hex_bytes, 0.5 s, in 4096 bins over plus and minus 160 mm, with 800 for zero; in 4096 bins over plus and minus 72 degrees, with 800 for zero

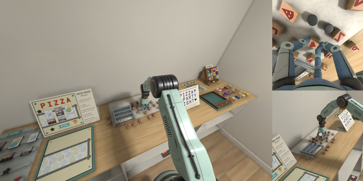R 77 703 609, 0 100 0, 51 0 -86, 19, tips 0 -34 147, 7 6 147, -8 6 147. Base. Camera 736, 0 62 79, 100 0 0

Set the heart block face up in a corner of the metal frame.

800800787800800800F7F80080F7F580F7F9801800800800800800800
